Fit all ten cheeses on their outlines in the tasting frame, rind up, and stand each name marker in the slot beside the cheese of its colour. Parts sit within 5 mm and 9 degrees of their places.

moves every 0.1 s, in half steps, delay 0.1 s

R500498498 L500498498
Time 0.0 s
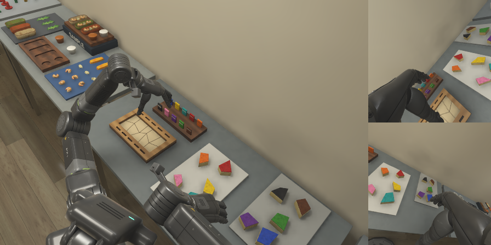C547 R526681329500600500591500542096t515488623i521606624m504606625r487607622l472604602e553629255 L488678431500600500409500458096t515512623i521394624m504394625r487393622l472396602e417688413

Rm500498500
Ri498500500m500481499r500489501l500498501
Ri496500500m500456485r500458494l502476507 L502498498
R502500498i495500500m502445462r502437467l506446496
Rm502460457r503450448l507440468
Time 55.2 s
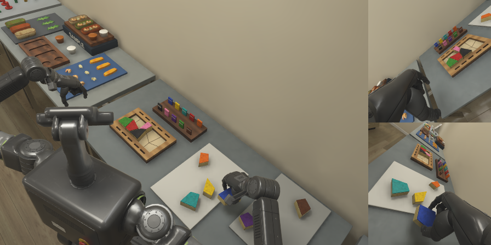C547 R558725374500600499462501593027t515518624i515575625m506544564r490542557l478541552e564689276 L399703465501600500428500431046t515495625i515411626m506457574r490460566l479461560e323680407

R402500609502542500500t501511498r499502499 L459500506500478502500
R399500611502542500500 L485500504
R402498609502542500500e553464669 L495500503500498502500
R402498607502542500500e535460693 Le500504502
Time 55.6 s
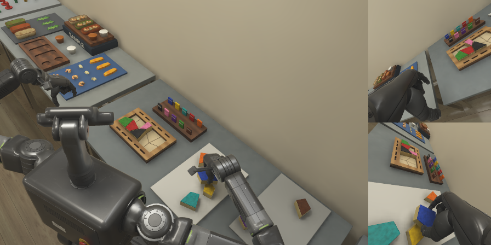C547 R539726395500600499489501599027t515518624i515576625m506545563r490543556l478542551e575684297 L391704466500600500439500421046t515495625i515411626m506457574r490460566l479461560e321678397

R402496607502544500500e513456710
R400500607502544500500
R400498605502544500500
R401498603502542500500
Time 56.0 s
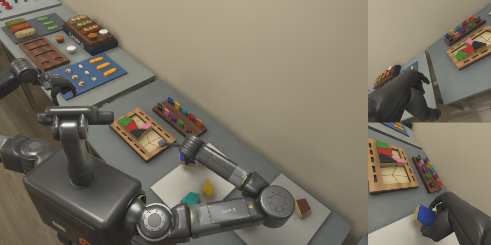C547 R520726415501600500517500599027t515518624i515576625m506545563r490543556l478542551e579676336 L390704466500600500439500421046t515495625i515411626m506457574r490460566l479461560e320678398

R400498605500542502500e409474687
R401498603500542500500
R401498603502542500500
R401498601502542500500
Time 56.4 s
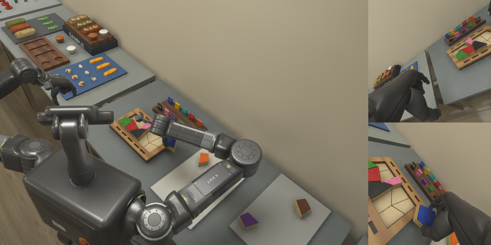C547 R501725436500600499544501590027t515518624i515576625m506545563r490543556l478542551e563672373 L390704466499600500439500421046t515495625i515411626m506457574r490460566l479461560e321678398

R403498601502542500500e361502612
R403498601500542500500e353500594
R403498599502540500500e345504579
R413498589502536500500e352506560 L502496498
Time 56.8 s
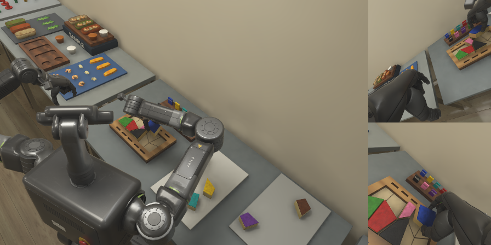C547 R482726456500600499568501574027t515518624i515576625m506545563r490543556l478542551e537672396 L390704466499600500439499421046t515495625i515411626m506457574r490460566l479461560e321679398

R427498573502530500500
R453502548502520500500
R476504529502510500500
R494506511502504500500
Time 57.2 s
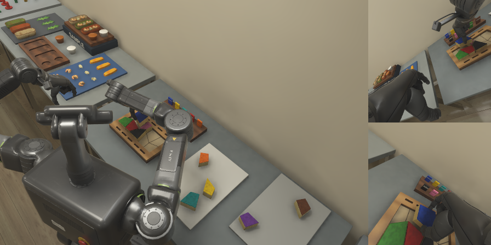C547 R468726469500600499580500560027t515518624i515576625m506545563r490543556l478542551e512674405 L390704467500600500439500421046t515495625i515411626m506457574r490460566l479461560e321679398

hold
R502502498
hold
R500500498
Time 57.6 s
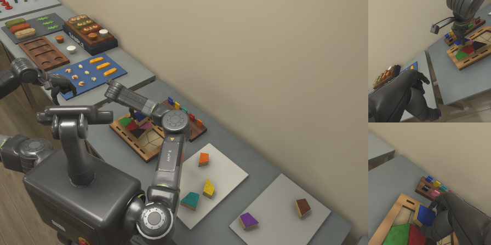C547 R468727470500600500581500559027t515518624i515576625m506545563r490543556l478542551e510675405 L391704466500600500439500421046t515495625i515411626m506457574r490460566l479461560e321679398

hold
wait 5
R505498495 L505498497
hold
L505496497
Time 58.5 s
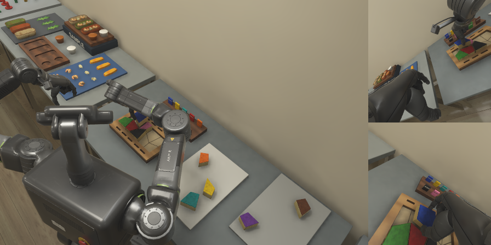C547 R468727470500600500581500559027t515518624i515576625m506545563r490543556l478542551e510675405 L391704466500600500439500421046t515495625i515411626m506457574r490460566l479461560e321679398

hold
R502496498
L502498498
hold
R500500498
R498500500
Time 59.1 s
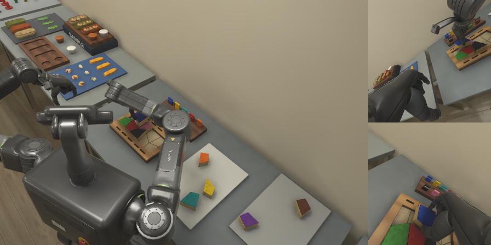C547 R468727470500600500581500559027t515518624i515576625m506545563r490543556l478542551e511675405 L391704466500600500439500421046t515495625i515411626m506457574r490460566l479461560e321679398

R498502502
R498500502500502500500
R500502500
R500502498
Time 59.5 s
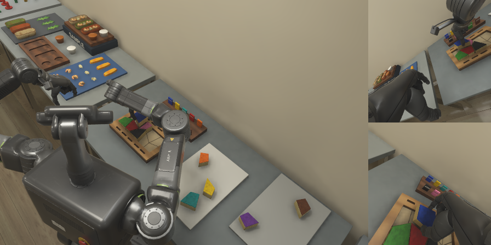C547 R468728470500600500581500559027t515518624i515576625m506545563r490543556l478542551e510675405 L391704466500600500439500421046t515495625i515411626m506457574r490460566l479461560e321679398

R502504498
R501508496
R501514494
R501518492
